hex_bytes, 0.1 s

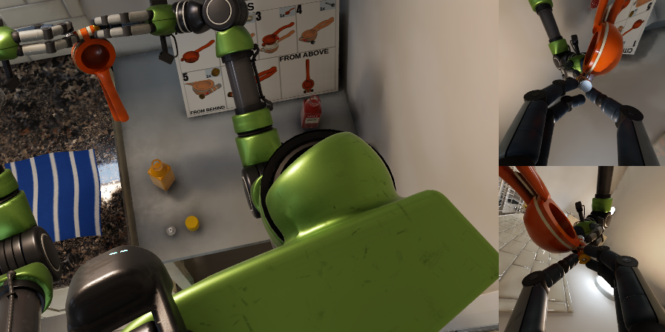R -276 867 577, -91 -27 -33, 41 -77 -49, 6, tips 0 -12 144, 12 11 146, -12 12 147. L -331 847 555, 88 28 38, -47 61 64, 4, tips 0 14 144, 12 -14 147, -12 -1 142. Base. Camera 1347, 0 94 33, 100 0 0

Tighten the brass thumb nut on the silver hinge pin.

7FD7FD7FC800800800FFF800800800800800800800800800800800800800800800F99800800800800800800800800800800800800
